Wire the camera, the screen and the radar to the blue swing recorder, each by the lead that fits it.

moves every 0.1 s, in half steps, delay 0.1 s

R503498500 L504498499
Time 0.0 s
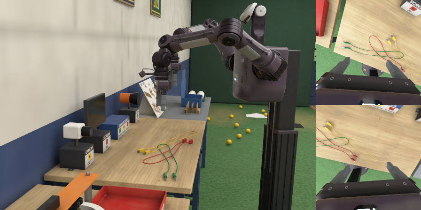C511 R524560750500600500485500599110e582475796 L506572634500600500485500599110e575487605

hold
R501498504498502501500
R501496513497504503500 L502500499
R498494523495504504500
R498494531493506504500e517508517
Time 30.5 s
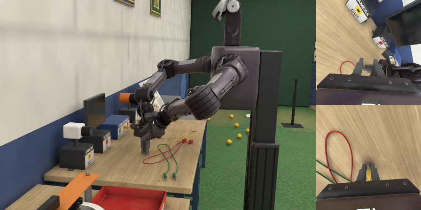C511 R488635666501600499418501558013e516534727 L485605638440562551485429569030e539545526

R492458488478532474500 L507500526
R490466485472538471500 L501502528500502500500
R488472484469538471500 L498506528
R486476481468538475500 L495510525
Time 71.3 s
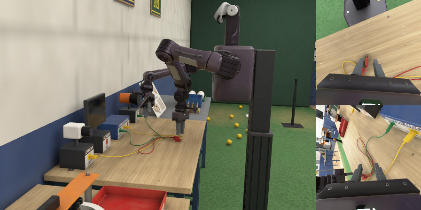C511 R488605754505562422453571553035e558535810 L535626723500600500442500419030e514508669

L505502506500482500500
L505504509500482500500
L503506503e496516498
Re495494497 L503516497500498500500e492530497
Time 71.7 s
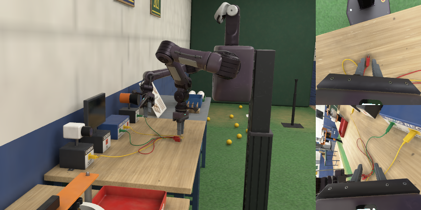C511 R488605754505562422453571553035e558535810 L536626724500600500450500413021e514510670

L503528497e492538497
L502536499e494542500
L502538499e495548497
L502528499e492542494
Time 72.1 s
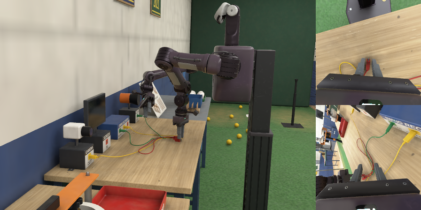C511 R488605754505562422453571553035e558534810 L536633724500600500450500413021e513517670

L502516499e496530495
L500508497501500502479e497520497
Le499510498
hold
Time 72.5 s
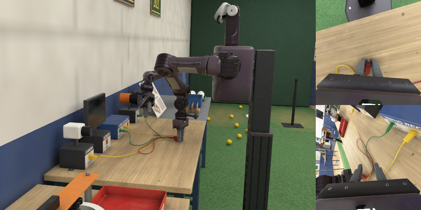C511 R488605754505562422453571553035e558534810 L536637724500600500450500413021e512525669

hold
hold
hold
R502498493 L497488497500502500500
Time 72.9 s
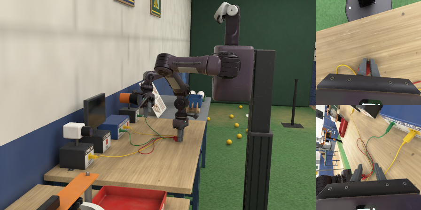C511 R488605754505562422453571553035e558534810 L536637724500600500450500413011e512524669

R500498484 L489466494497508500500
R499496474 L481458490493520504500
R496496469 L474464488488536511500
R497496466 L471474488485548513500
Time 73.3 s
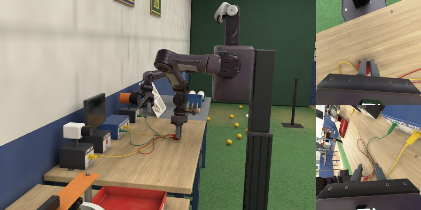C511 R488605750505562422453571553035e558534809 L533630723497600497441496419011e512520668

R497496466 L470480489485550516500e514484525
R497498463 L468484488486550517500e506504513
R497500460 L468484488489550518500e504502507
R497500463 L470486489490550519500e509486513
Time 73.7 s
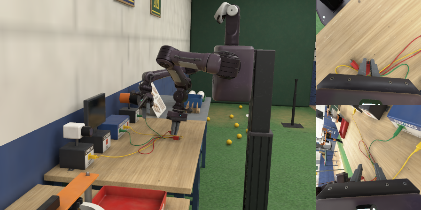C511 R486605743505562422453571553035e556536808 L525626721483598490417480449011e514516673

R498500464 L469486492491552521500e504488505
R498502464 L468486494494552521500e498496494
R498504464 L465488493497550521500
R498506464 L462488493498550523500e493488482
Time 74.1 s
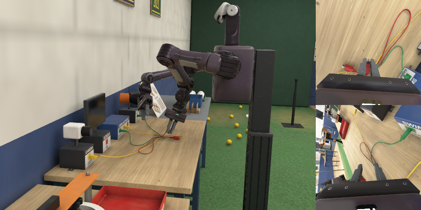C511 R485606735505562422453571553035e554538806 L518623720464593495408464486011e515513673

R500506463 L462486493500550521500e485494468
R501508465 L462488493501550520500e484486461
R499512466 L458488494504550520500e489474460
R502512469 L456486496507550520500e489464451
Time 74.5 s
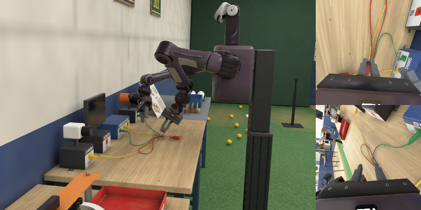C511 R485608728505562422453570553035e552540804 L509621719451586512416450520011e513510668

R505512475 L454488495509550519500e487464437
R501508480 L448488492510550518500e481478408
R501506486 L437488489512550516500e480490382
R502504490 L429486485512544514500e486502380
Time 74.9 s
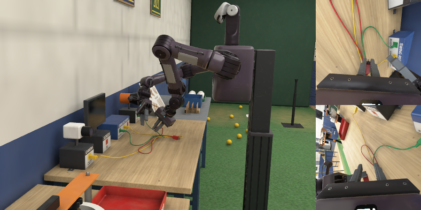C511 R485610723505562422453571553035e551542802 L497619718448577536437437545011e510504654

L427486484512534511500e493514395
L436490484509524508500e497522415
L455494488e499528438
L475496493501504502500e500522463
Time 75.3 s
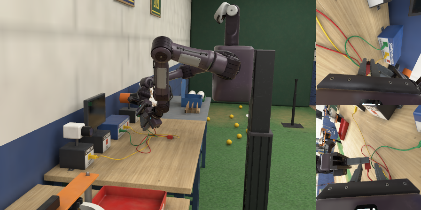C511 R485611722505562422453570553035e551543801 L482617715453571553453429552011e508506631

L492498497500502500500e499512487
hold
L500498500
hold
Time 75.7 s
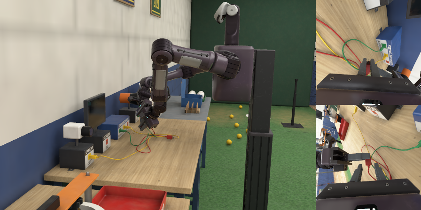C511 R485611722505562422453570553035e551543802 L480616714453570553453429553011e508508626

hold
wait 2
L503498500
hold
hold
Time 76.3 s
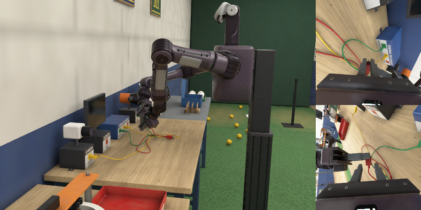C511 R485611722505562422453571553035e551543801 L480616715453571553453429553011e508508627

hold
R503510482
R505522466
R505524466
R503516476500500500464
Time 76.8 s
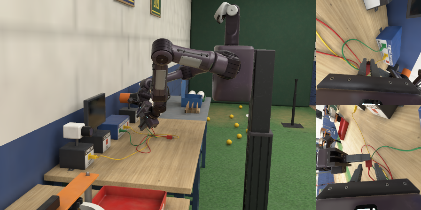C511 R485613719505562422453571553035e550544800 L480616715453571553453429553011e508508627

R502508487
hold
hold
hold
